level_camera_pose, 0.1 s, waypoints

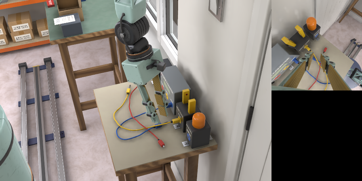R 23 867 886, 22 96 -19, -66 0 -75, 36. Camera 1758, -5 65 76, 100 7 0
R506717471522596481434500425036

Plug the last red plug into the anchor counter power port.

R505717466517596477419500441036
